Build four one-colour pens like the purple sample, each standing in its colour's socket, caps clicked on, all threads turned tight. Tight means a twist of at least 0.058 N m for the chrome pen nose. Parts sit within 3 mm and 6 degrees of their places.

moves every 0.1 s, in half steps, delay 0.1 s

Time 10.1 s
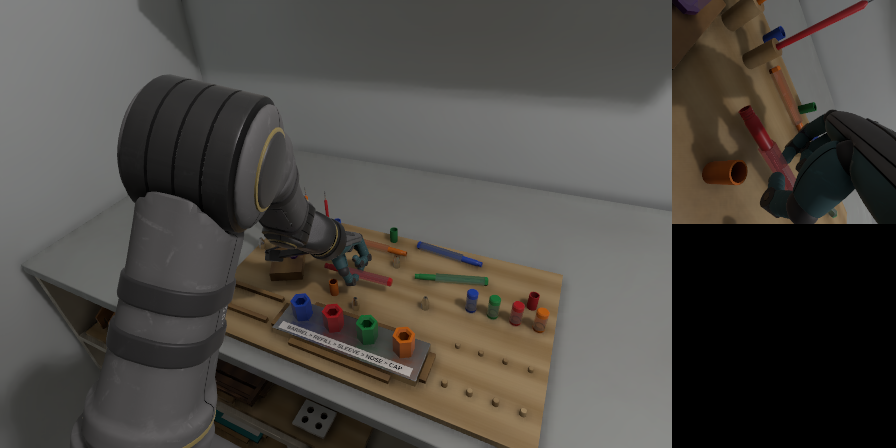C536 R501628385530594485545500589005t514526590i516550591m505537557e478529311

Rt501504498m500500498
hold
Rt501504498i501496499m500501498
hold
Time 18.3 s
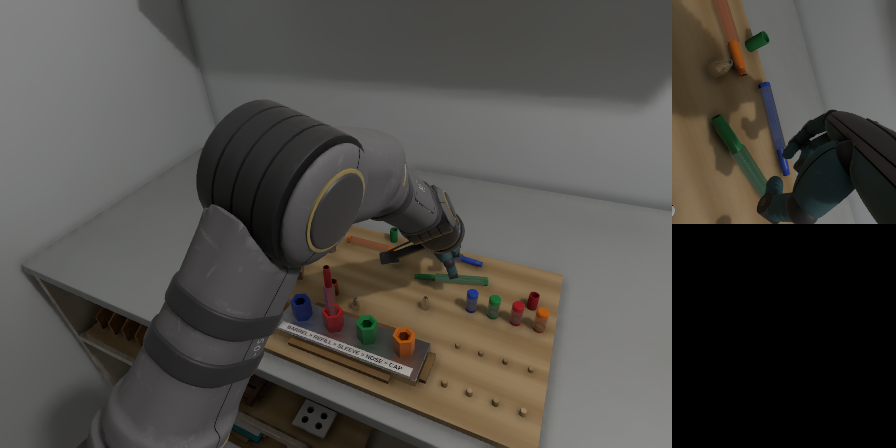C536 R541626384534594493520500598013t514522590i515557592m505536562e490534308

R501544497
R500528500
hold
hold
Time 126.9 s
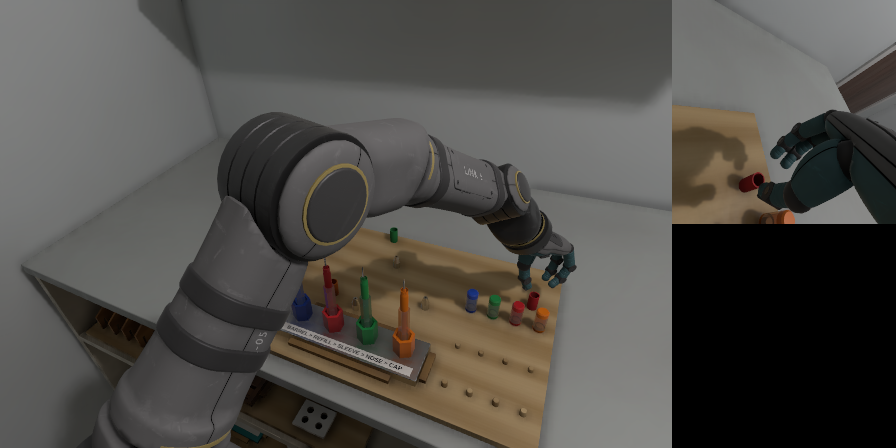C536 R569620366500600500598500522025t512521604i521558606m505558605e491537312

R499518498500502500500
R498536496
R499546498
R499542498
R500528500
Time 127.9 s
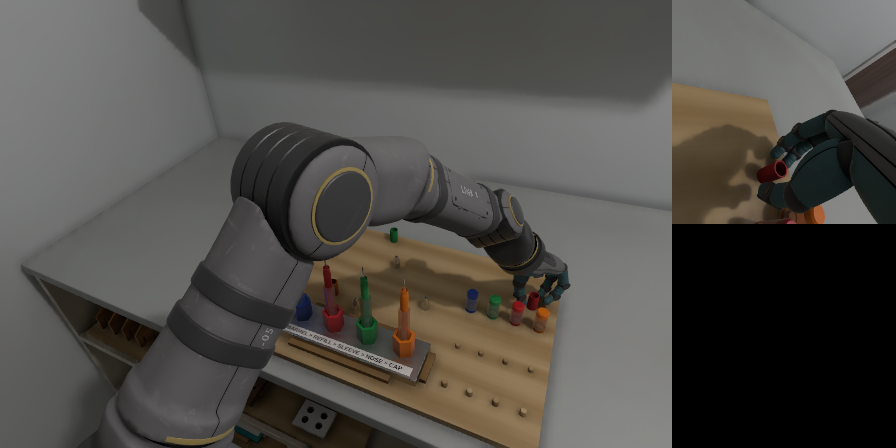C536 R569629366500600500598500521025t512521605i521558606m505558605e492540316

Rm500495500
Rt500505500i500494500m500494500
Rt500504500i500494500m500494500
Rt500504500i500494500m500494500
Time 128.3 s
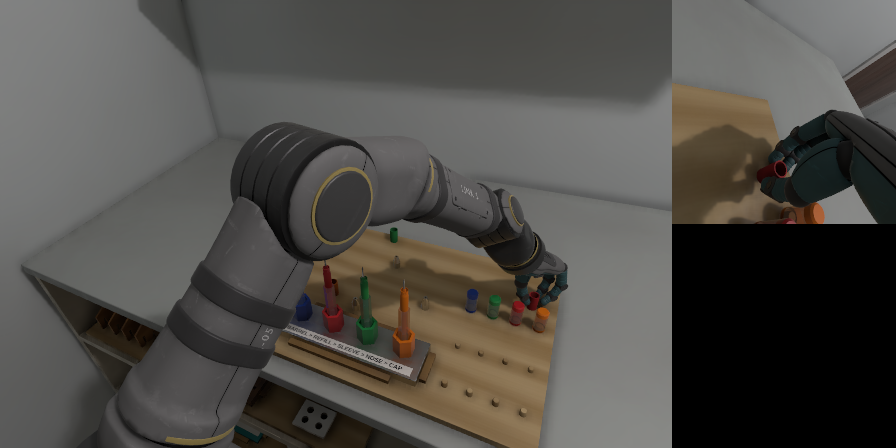C536 R569629366500600500598500521012t512527605i520551606m505552606e492540316

Rt501500500i500499500m500494500
Rt501502499i500497499m500499499
Rt501507498i499495498m500498498
Rt500511497i499494498m500498498
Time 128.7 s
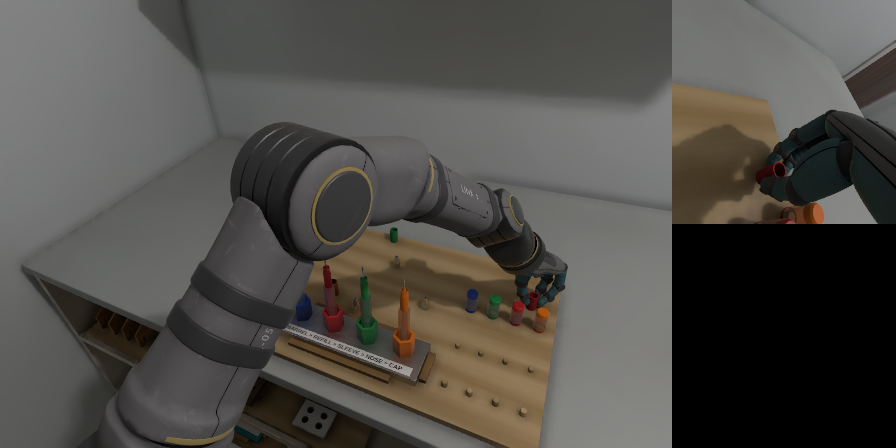C536 R569629366500600500598500521010t513526605i520549606m505548606e492540316

R500496500
R497478499
R490458498t501508498
R467440496500504500500
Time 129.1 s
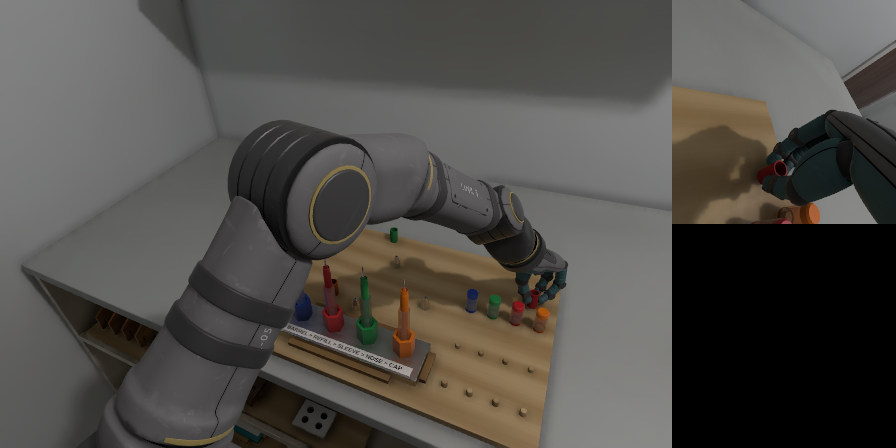C536 R568626366500600500598500521008t512528604i520549606m505548605e492539315

R439434495500506500500
R412432495502506499500
R396434494500506500500t502509497i499494498m500497498
R388436491499508498500t502510497i499493498m500496499
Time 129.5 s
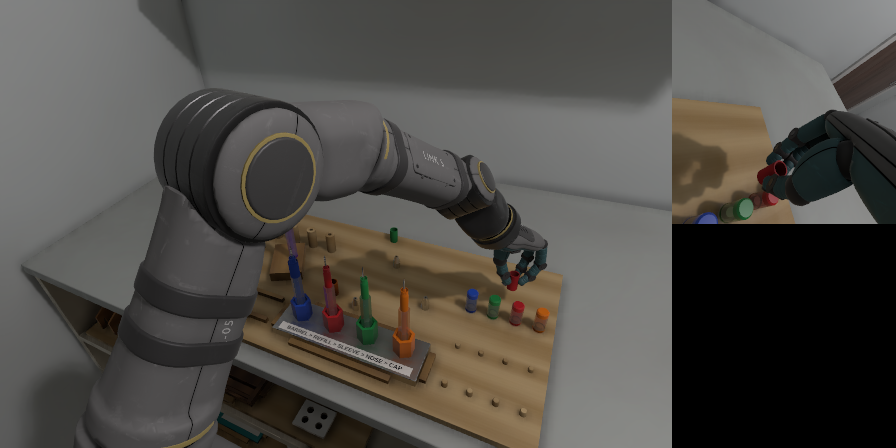C536 R553613365501600501598499517008t512528605i520549606m505548605e479528309

R385440493499508498500t502511496m500496498
R384444491500508500500
R382446492500508500500i498493497
R382448492498508501500
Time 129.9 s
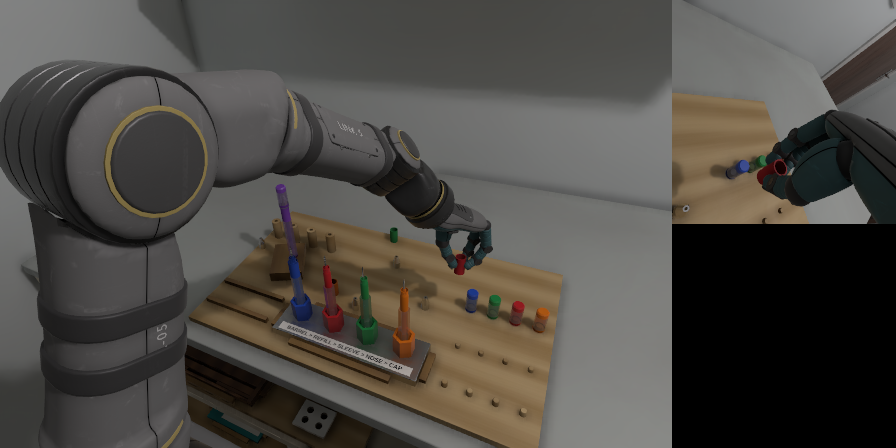C536 R532602363502600501599498512007t512529604i521548606m505548605e467521298

R382450492498506501500
R379452491498506501500
R379454491500508500500
R380458493499508498500
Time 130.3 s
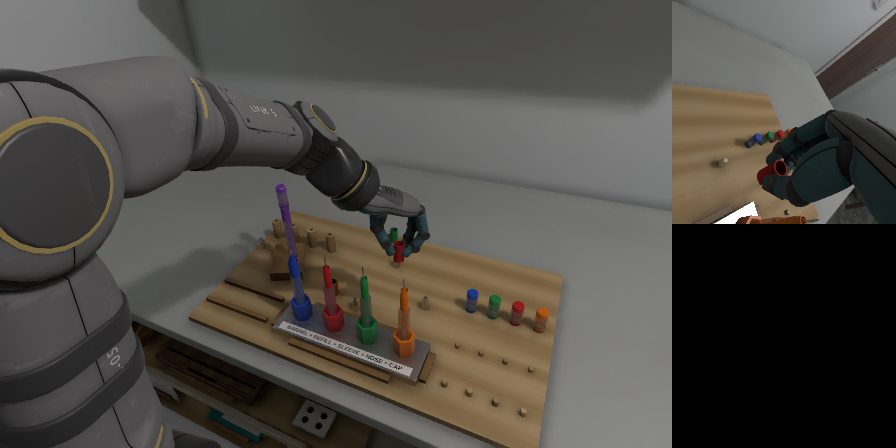C536 R512594362503600501600497509007t512529604i521548606m505548605e461519289

R387464494499508498500
R408478495
R431490496498504501500
R461498497
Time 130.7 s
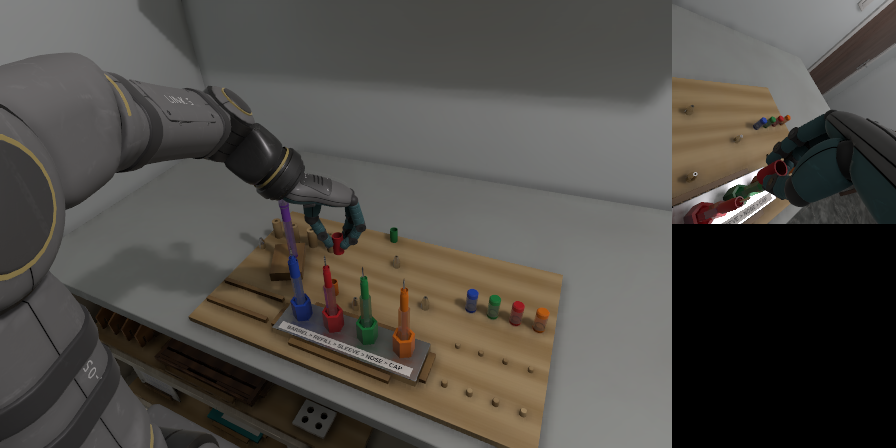C536 R491588360504600501600496504007t512529604i521548606m505548605e457518282

hold
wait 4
R503500501
R504500503
hold
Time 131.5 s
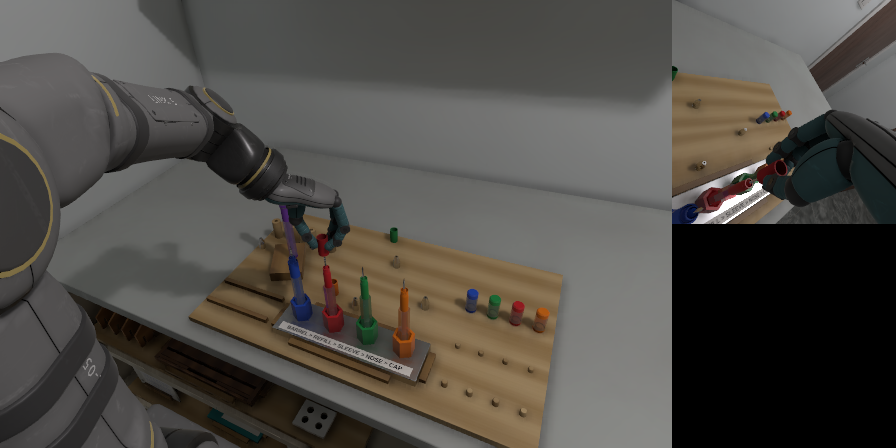C536 R489588360504600500600496504007t512529604i521548606m505548605e457518282

hold
hold
R503512496504500500500
R502524495509500500500
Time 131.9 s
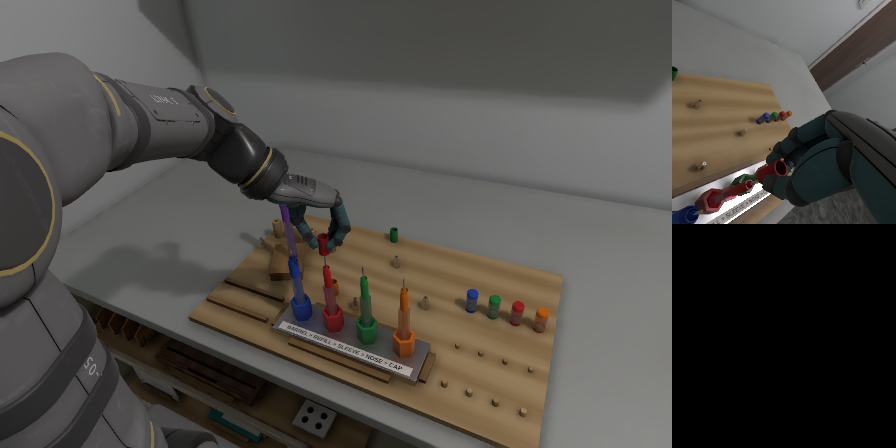C536 R489588360504600500600496504007t512529604i521548606m505548605e457518282

R502534495
R501534497
R502534499
R502534499
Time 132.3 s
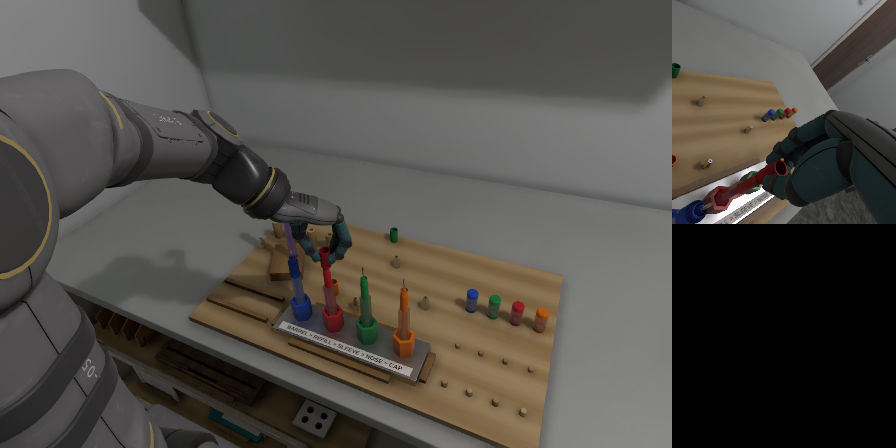C536 R489595360504600504600496503007t512529604i521548606m505548605e457518282

R502534499
R501534502
R501532502
R503528501t503511497i498492497
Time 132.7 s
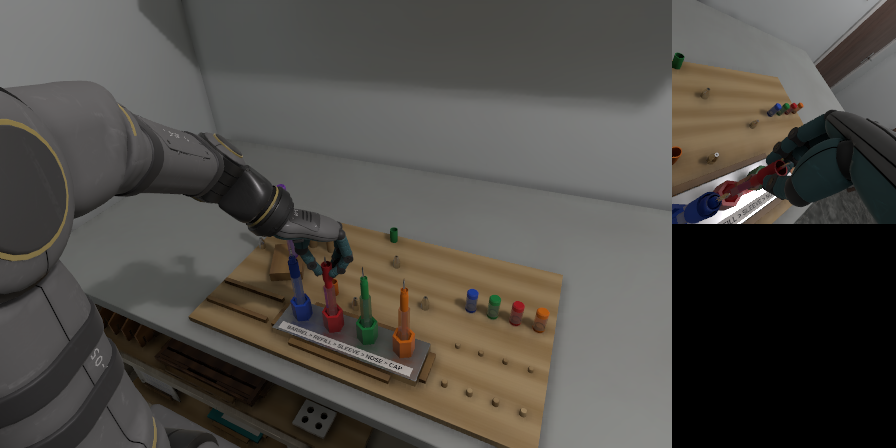C536 R489601360504600504600496503007t512529604i521548606m505548605e458518285

R502518499
hold
hold
hold
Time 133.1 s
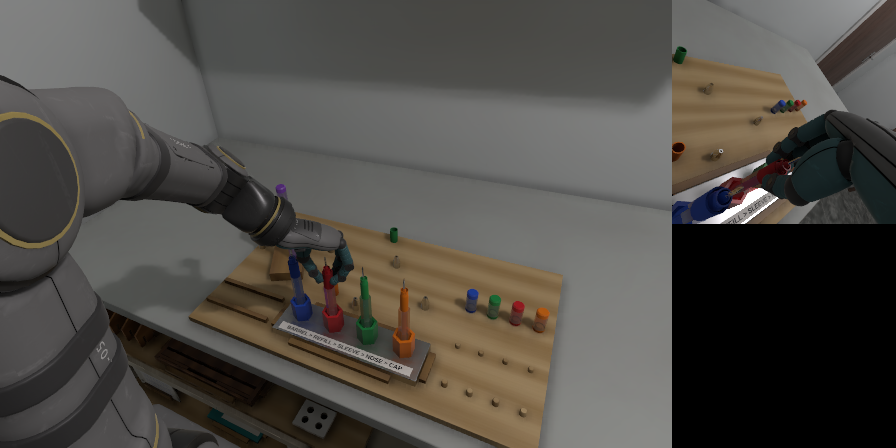C536 R489603360504600504600496503007t513529604i521548605m505548605e458518286

hold
Rt501506499i499496499m500498500
Rt499500500i500499500m500499500
Rt500499500i500501500m500501500
Rt500498500i500502500m500502500
Rt500498500i500503500m500503500
Rt500498500i500503500m500503500
Rt500494500i500508500m500508500
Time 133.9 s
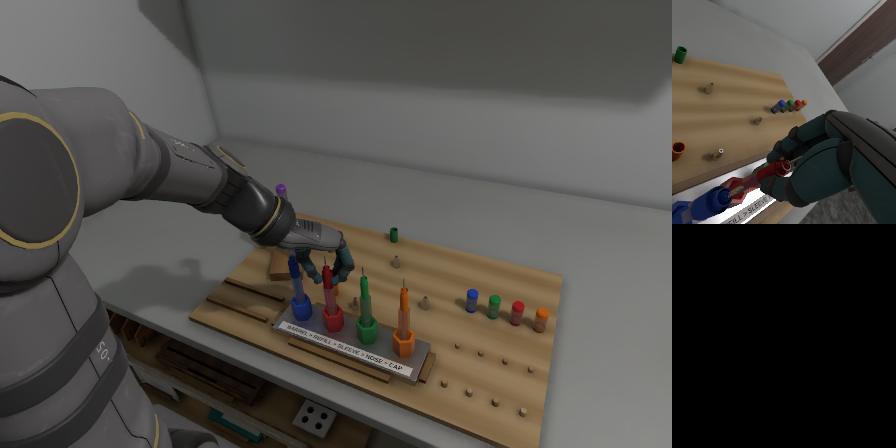C536 R489603360504600504600496503012t513526605i521551606m505550605e458518286

Rt500495500i499507500
hold
hold
hold
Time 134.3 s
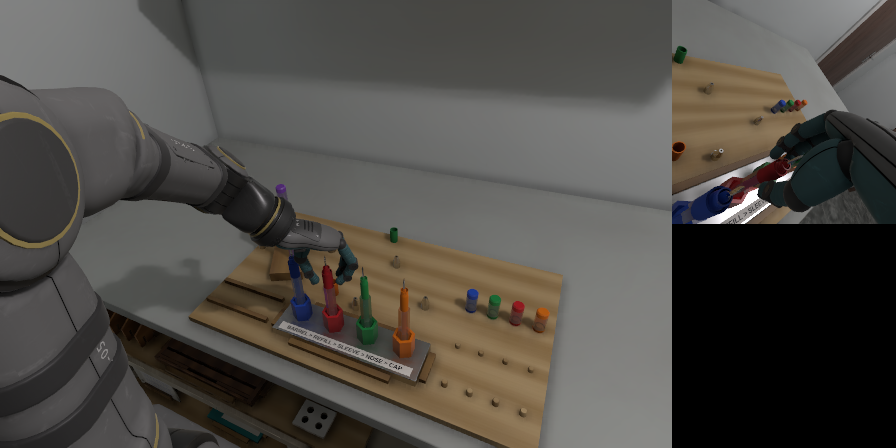C536 R489603360504600504600496503024t513521605i520558606m505557605e458518286

hold
R502490499
R502472499
R500458500
R501454502
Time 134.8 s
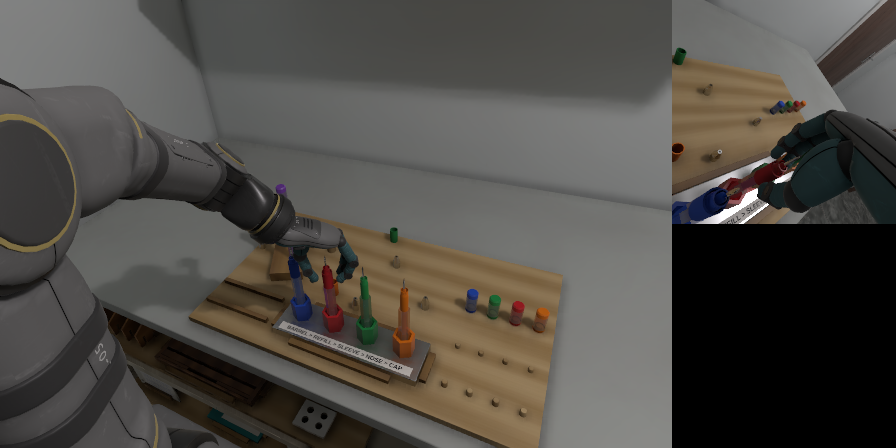C536 R489602360504600504600496504025t513521605i520558606m505558605e458518285

R510464515
R521484534501498502500
R535506561499494503500
R546522582498492501500
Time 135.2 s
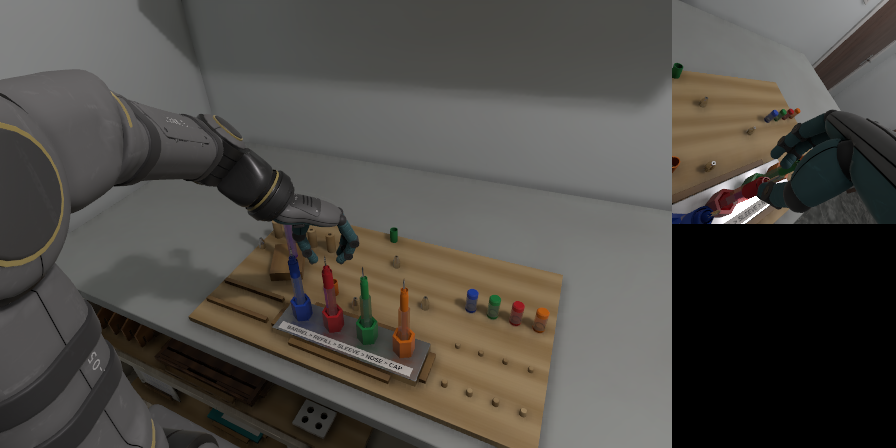C536 R490595362503600504600497504025t513521605i520558606m505558605e458518285

R555532596498492501500
R557540601498490501500
R557542601498490501500
R557544601498490501500
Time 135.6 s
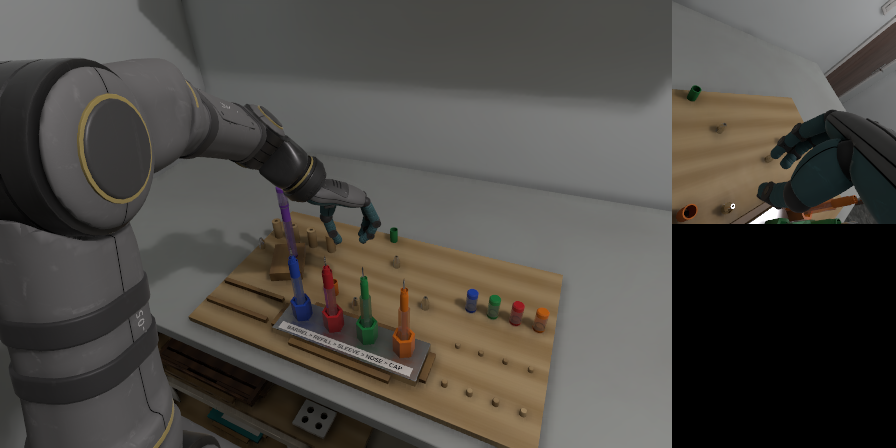C536 R501601381502600502599498510025t513521605i520558606m505558605e463524306

R557546601499490503500
R556550599501490502500
R553552597501490502500
R551552593500490500500
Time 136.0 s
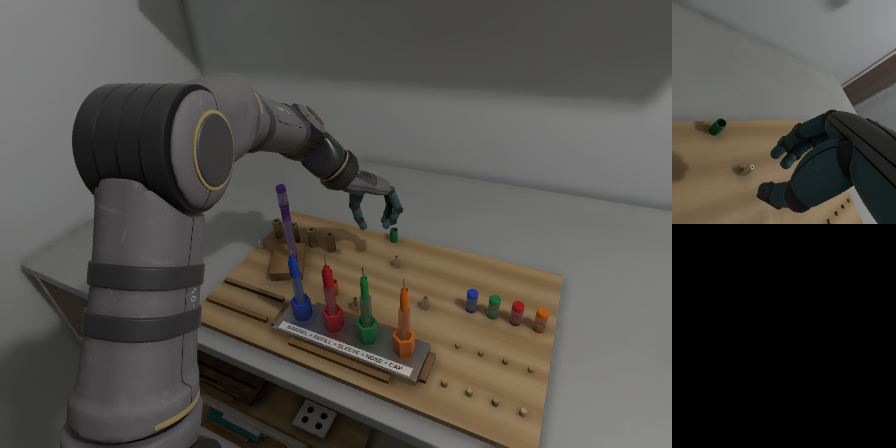C536 R510609398500600500599500515025t513521605i520558606m505558605e468532320

R544548579500492500500
R533544557500494500500
R520530535
R508516516
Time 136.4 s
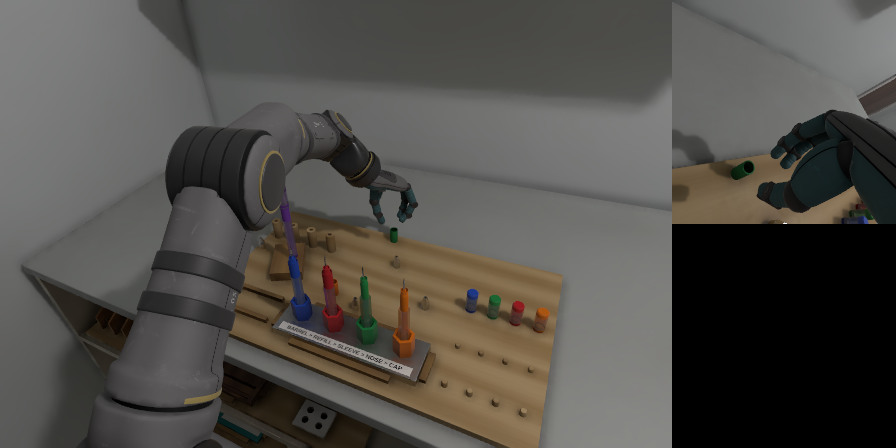C536 R519619413500600499598500520025t513521605i520558606m505558605e474549334

hold
hold
hold
hold
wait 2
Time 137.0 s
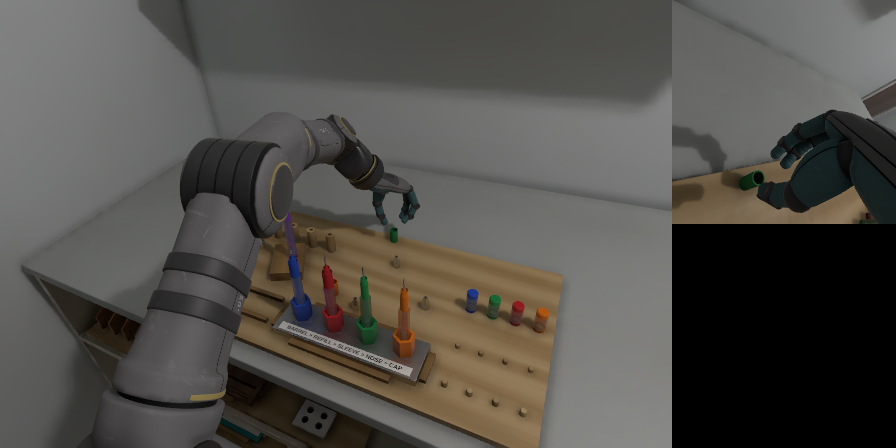C536 R519620415500600500598500521025t513521605i520558606m505558605e474549334

R499498498
hold
R502498499500498500500
R502498499
hold
R500502500
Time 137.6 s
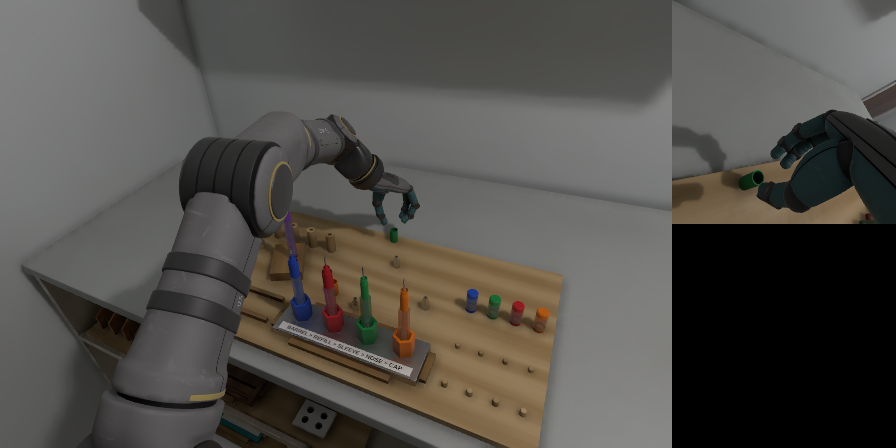C536 R519620415500600500598500522025t513521605i520558606m505558605e474549334

R500518500
R500534500
R500544500
R500542500e509518509
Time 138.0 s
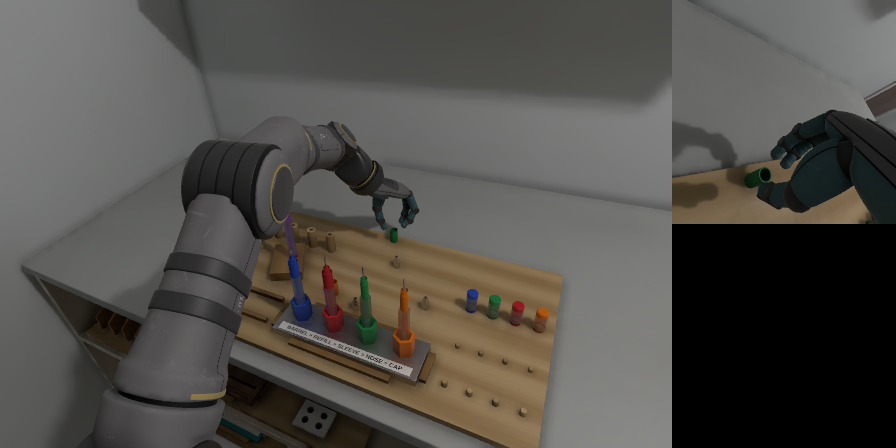C536 R519624415500600500598500522025t513521605i520558606m505558605e474550335

R502526499
R502512499
hold
hold
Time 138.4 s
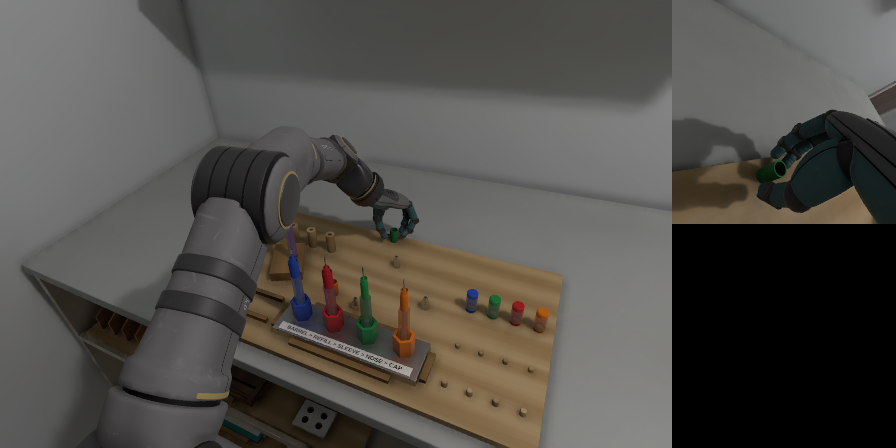C536 R519629415500600500598500522025t513521605i520558606m505558605e475552336

hold
Rt500504500i500495500m500498500
Rt500506500i500493500m500495500
Rt500506500i500493499
Rt500506500i500493499m500495500
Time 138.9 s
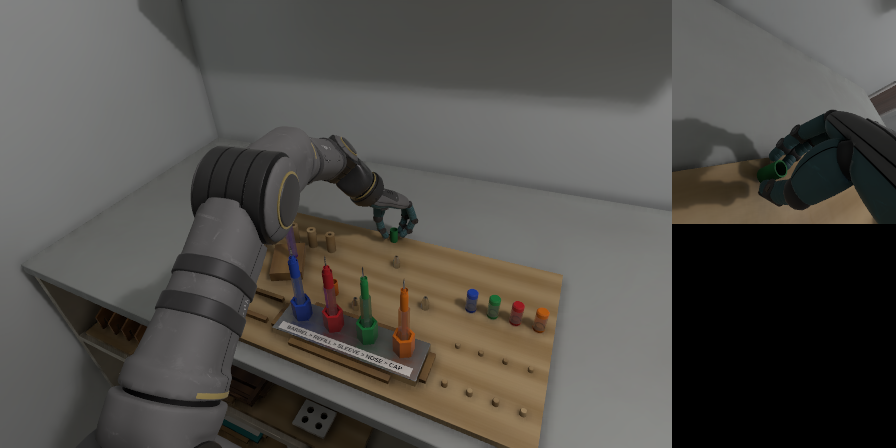C536 R519629415500600500598500522016t513525605i520553606m505554605e475553336

Rt500505500i500493500m500495500
Rt500505500i500495500m500495500
Rt500500499i499500500m500495500
Rt500504499i499497499m500499500
